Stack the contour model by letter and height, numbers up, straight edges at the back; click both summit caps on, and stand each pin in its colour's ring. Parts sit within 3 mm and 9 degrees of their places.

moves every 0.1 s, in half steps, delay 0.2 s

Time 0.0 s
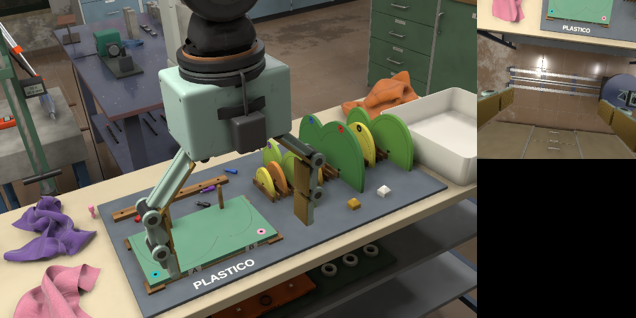C531 R492603367500600500590500543176e585453398

hold
R499500502
R498500506 B500500502
R497500514500502500500 B500500504
R495500519500504500500 B500500507
R493500525500504500500 B500500509
R492500529500504500500 B500500511
R490500535500504500500 B500500513
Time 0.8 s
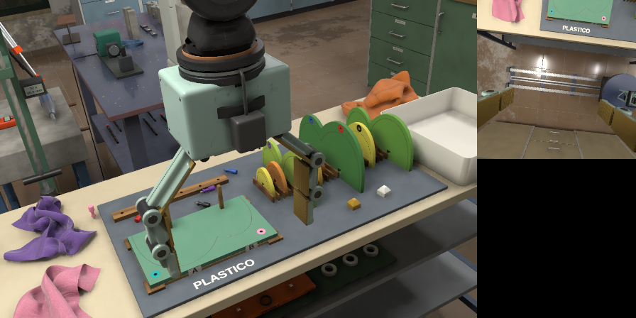C531 R492603368500600500590500543176e585453398

R489500541500506500500 B500500515
R488500545500508500500 B500500517
R486500550502508501500 B500500518
R485500554502508501500 B500500519
R485502558500508500500 B500500521
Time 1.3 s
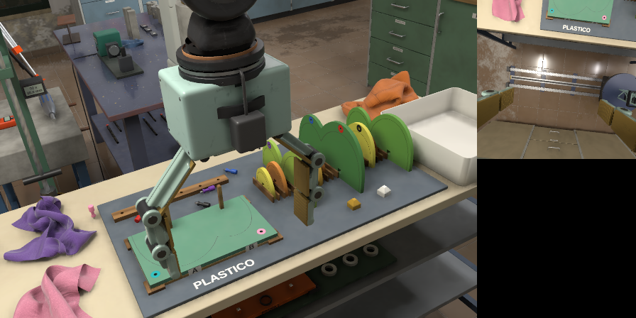C531 R492603367500600499590500543176e585453398

R484500562500508500500 B500500523
R483500564500508500500 B500500523
R482500566502510501500 B500500524
R482500568502510501500 B500500524
R482500568502510501500 B500500525
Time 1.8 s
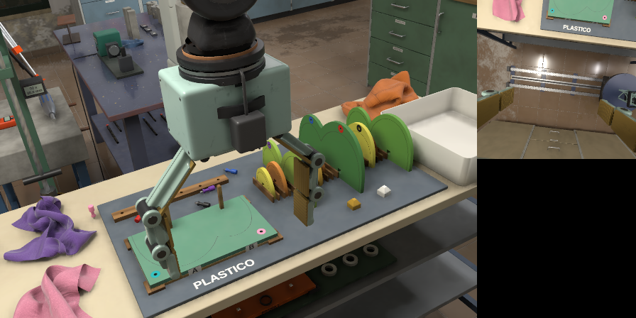C531 R492603367500600499590500543176e585452398

R482500568500510500500 B500500526
R482500568500510500500 B500500526
R482500568502510501500 B500500525
R482500568502510501500 B500500524
R482500566502510501500 B500500524
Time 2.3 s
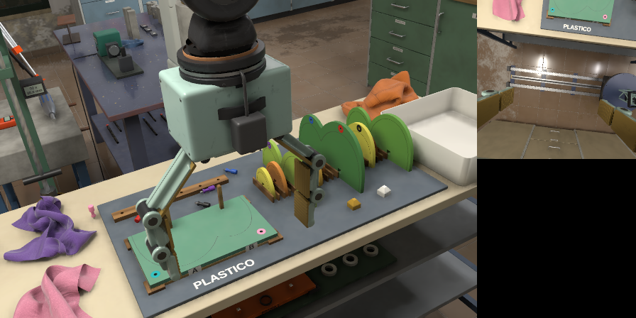C531 R492603367500600499590500543176e585452398

R483500564500508500500 B500500523
R484500560500508500500 B500500523
R485500558502508501500 B500500521
R485500554503508499500 B500500520
R487498548503508499500 B500500518
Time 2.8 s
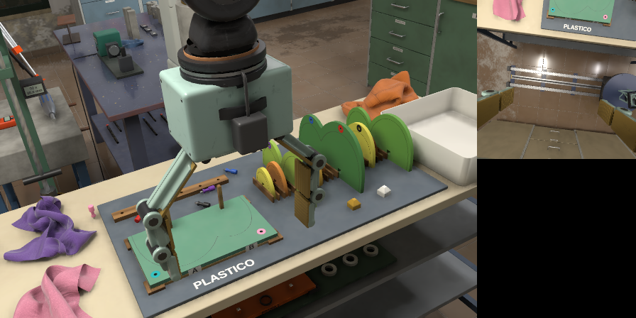C531 R492603366500600499590501544176e585452398

R487500546500506500500 B500500517
R489500541500506500500 B500500515
R490500535 B500500513
R490502528502504501500 B500500511
R494500523 B500500509
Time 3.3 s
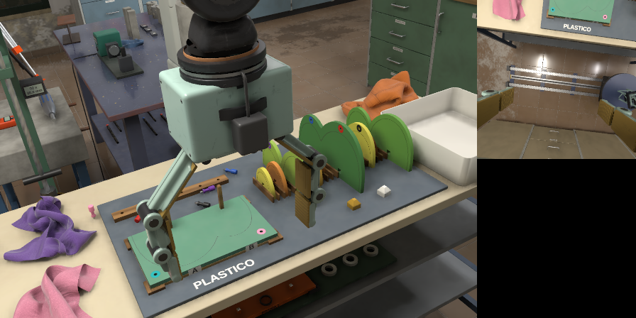C531 R492603366500600500590500544176e584452397

R496498518500504500500 B500500507
R497500514 B500500505
hold
R499500502
hold
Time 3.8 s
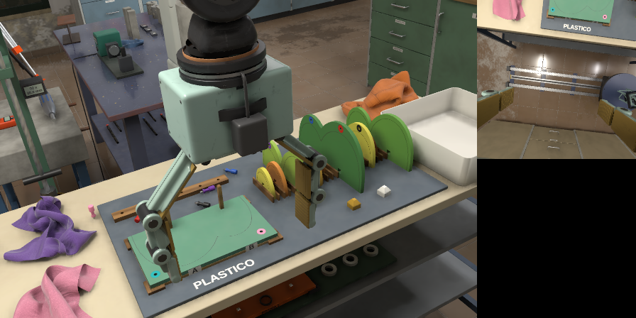C531 R492603366500600500590500544176e584452397

R500500500
hold
hold
R501500503500500500460
R503502516500500500460
R507506534501498498460
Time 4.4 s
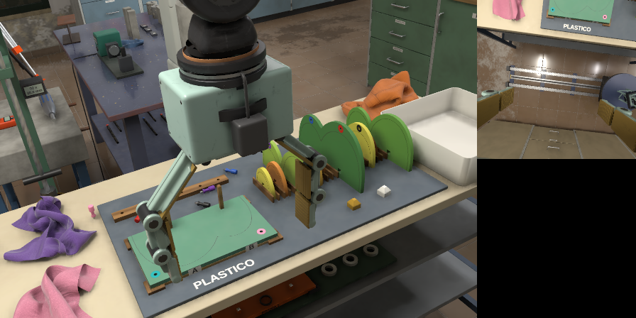C531 R492603366500600500590500544176e584452397

R515512563501498498460
R522516587501498498460
R526516605499498497460
R526516610499496496460
R528520610502496494460
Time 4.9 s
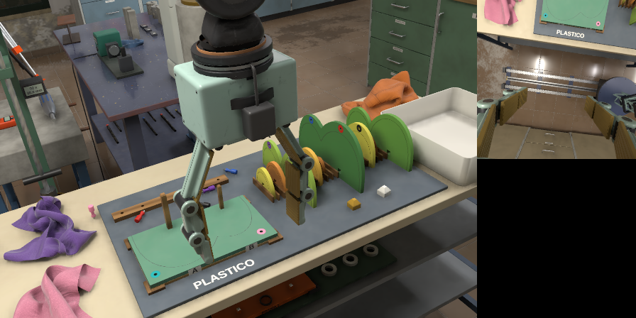C531 R496606380501600500589499545123e585450403

R529518608504498495460
R528518610503498497460
R528518610503498497460
R527520612503500497462
R528520610
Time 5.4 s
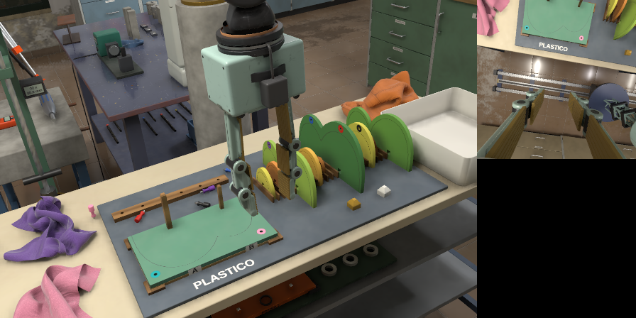C531 R503611409504600499588497548051e586447418

R528518610501500498500
R530518611
R527520612
R530520609
R533518608
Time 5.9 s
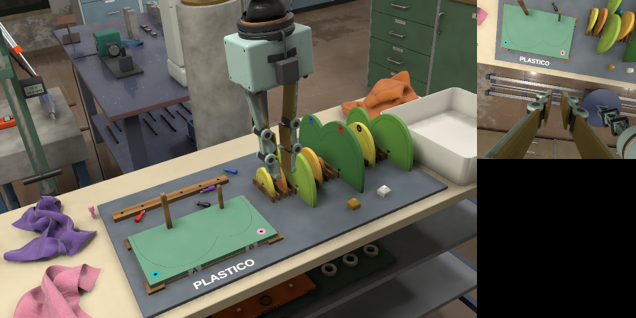C531 R510616437505600498588497548020e587445433

R537518607
R543518605503500499500
R545518604
R545518604503502499500
R543518603
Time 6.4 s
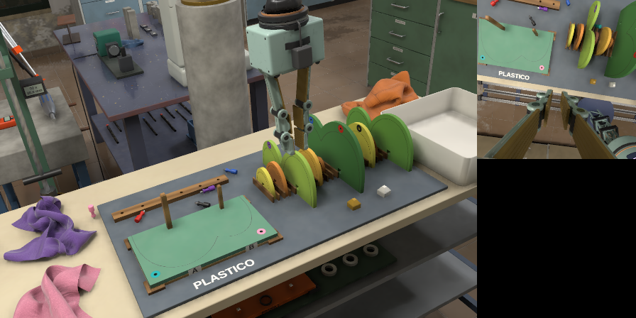C531 R520620465505600497588497548020e589445449

R545520604504502501500
R545520604
R545518604504502501500
R544518606
R545518604504502501500
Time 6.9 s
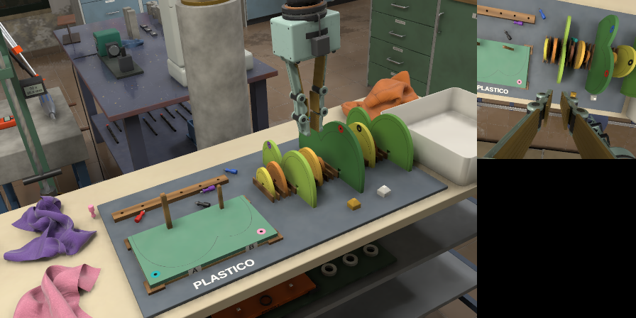C531 R531625492503600497589498546020e593446466

R545518604
R545520604506502502500
R543520603506502502500
R539522591506502502500
R532526576506500502500
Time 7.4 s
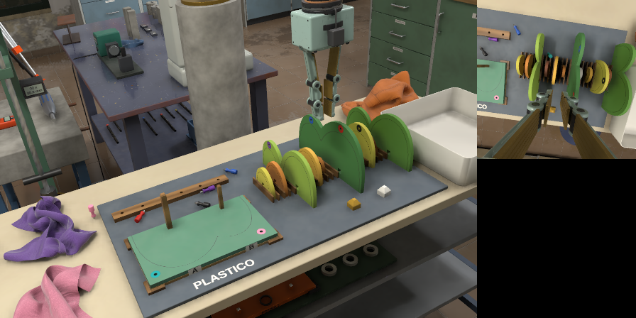C531 R543630519501600497589500545020e598448483

R519528547506500500500
R509522522
R502512505
hold
hold
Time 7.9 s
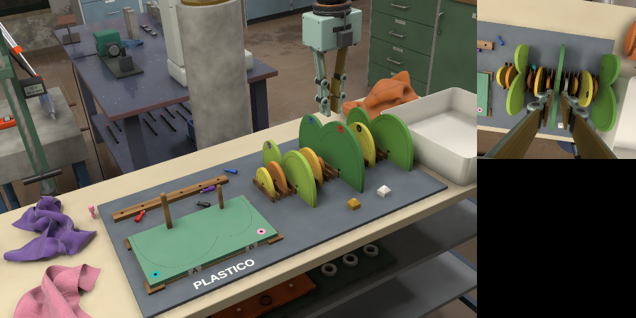C531 R549636533500600499589501545020e600452495

hold
R497512501
R499526502
R499544502
R500550500
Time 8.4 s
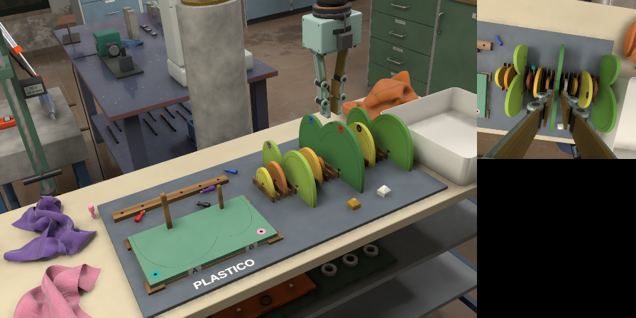C531 R549638533500600500589500545020e599453494

R500546500
R500534500
R500516500
hold
hold
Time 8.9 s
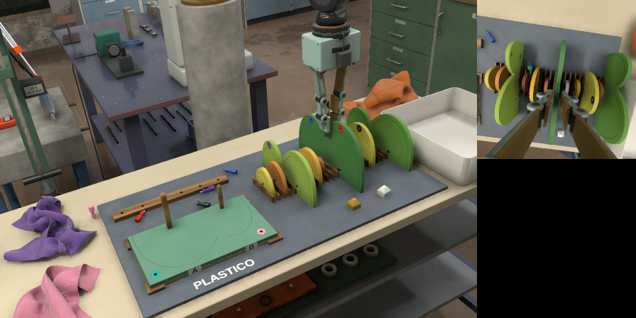C531 R549648533500600500589500545020e594459499

R500498500500500500480
hold
hold
hold
R502498501
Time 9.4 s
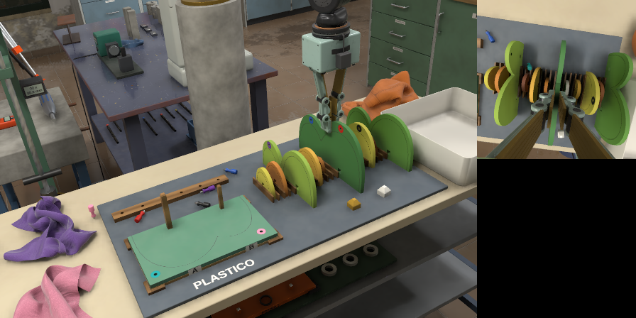C531 R549648533500600500589500545009e593460499

R500484500
R500464500
R500432500
R498406499
R497394497501502503500
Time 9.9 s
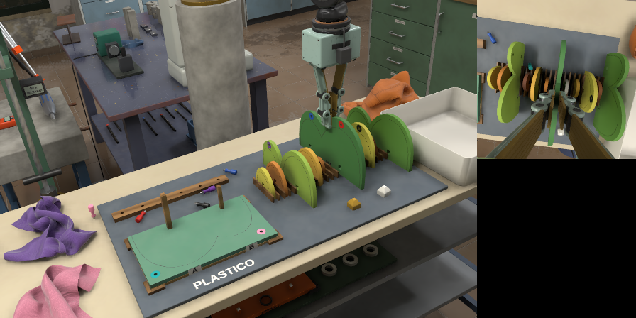C531 R549644533500600500590500545009e595458498

R493400491501506504500
R482424481502512511500
R469444469504518518500
R459462460504522523500
R455470454504524525500
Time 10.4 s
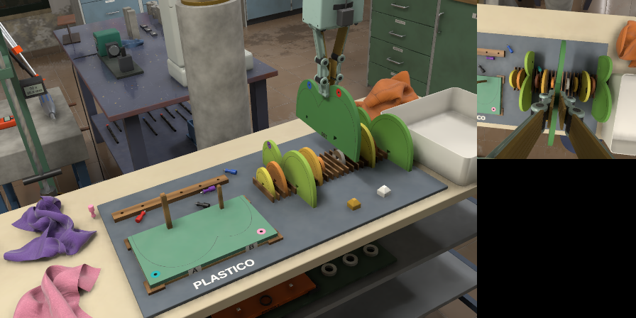C531 R546621530494600502592505539009e608444487

R449474452503526527500
R448474451505528527500
R448474449505528527500
R445478446505528527500
R442490443503528527500
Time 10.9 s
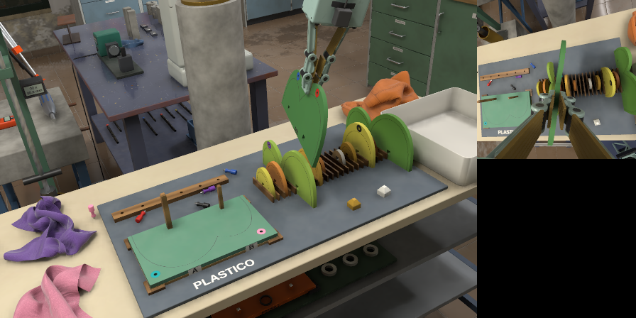C531 R534613518473596512595525517009e614436475

R437502439502528524500
R432512435504528523500
R426512428506528524500
R429518427508528524500
R426520428507526526500
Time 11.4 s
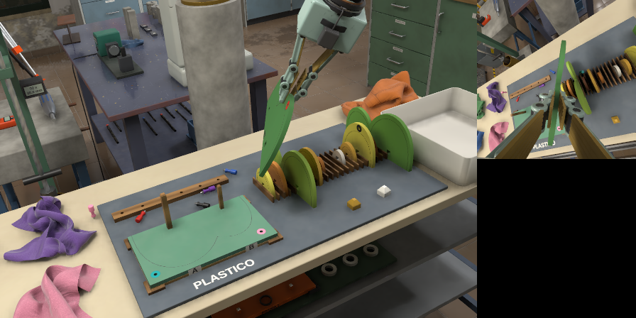C531 R519614503457587526589545495009e608436463

R426522428507524526500
R430520430512524526500
R432520430514524526500
R432520430516522527500
R432524437516522527500
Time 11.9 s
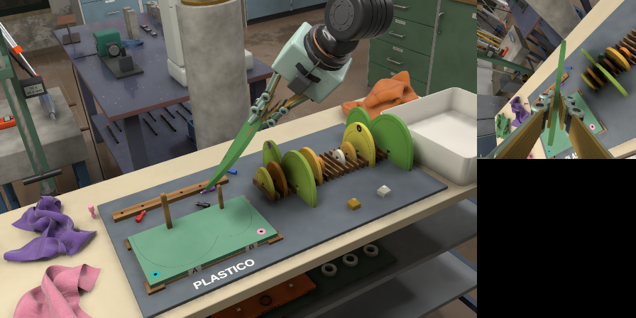C531 R501619485448572545573565480009e588445444

R437528439518520528500
R442536443519520528500
R449546447519520528500
R451552452519520528500
R454550456519518528500
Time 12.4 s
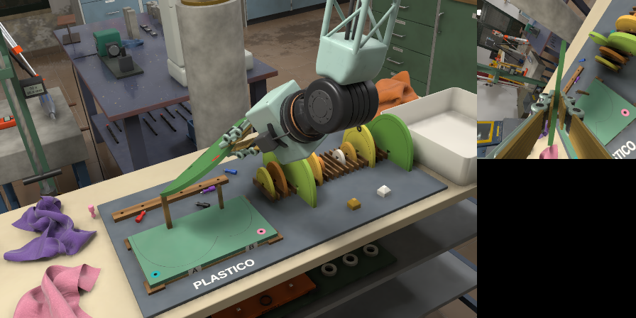C531 R485626470445552566551583477009e565466420

R458548457519518530500
R459548460519518530500
R461546462518516532500
R464544464518514532500
R471544468515512529500
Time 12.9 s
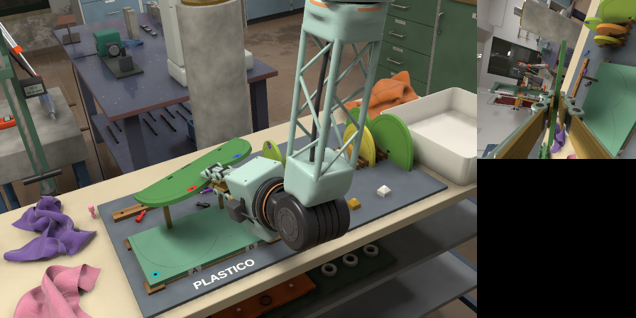C531 R474639458450526583525596485009e545498397

R479544475511508523500
R486536486507502515500
R494526494504498508500
R498512499
R501504503500500500500
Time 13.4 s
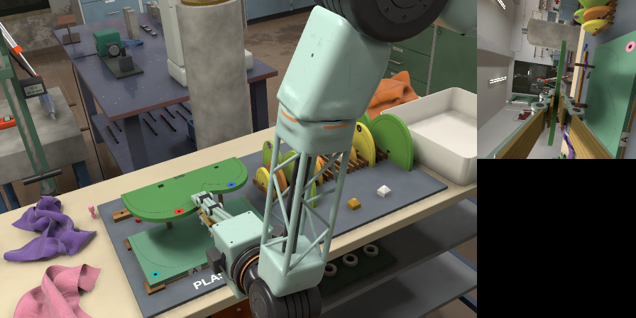C531 R468649452456508589503600493009e535528386

hold
hold
R501502498
R503508499
R503514499502502501500
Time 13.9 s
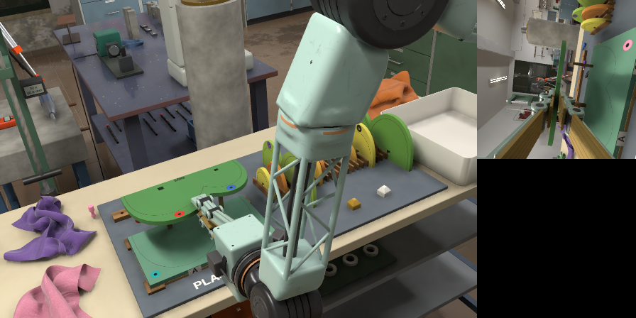C531 R468650452456508589503600493009e535529385

R502520501
R500528500
R501536498
R501538498
R501534498
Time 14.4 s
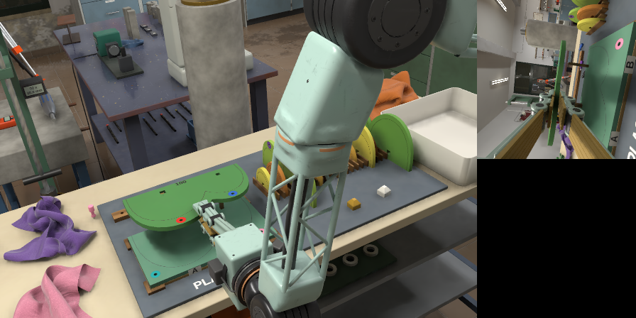C531 R468655452457507590502600494009e534535385

R501538498
R501544498
R501554498
R501550498
R501536498
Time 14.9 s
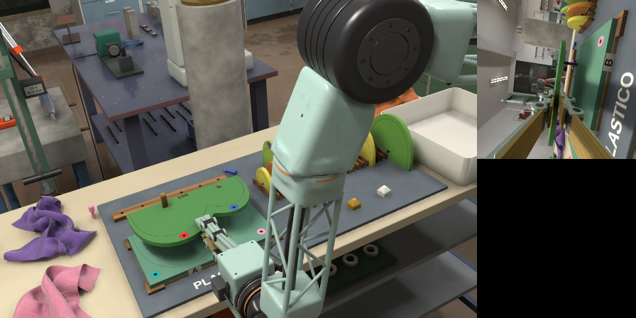C531 R468666452456506590503600495009e531545384

R501522498
R503508499
hold
R501500498
hold
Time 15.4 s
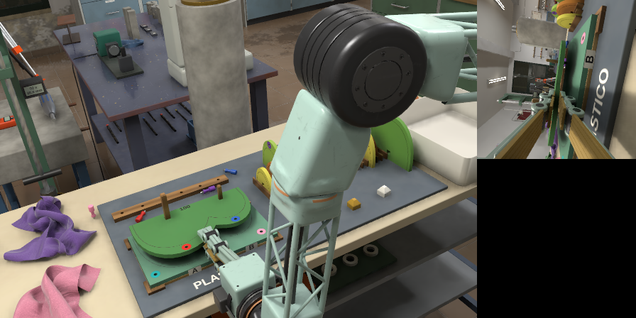C531 R468673452456507590503600494009e530552384

R501500498500500500511
hold
hold
hold
R501504498500500500500
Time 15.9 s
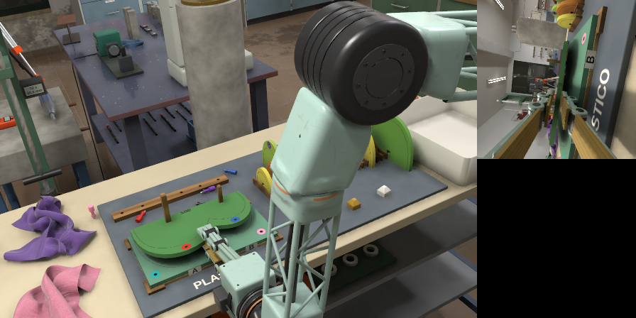C531 R468672452456508590503600493020e530551384

R502504494498500499500
R504504489494500498500
R509506482488500493500
R513506475482500491500
R515504469482500491500
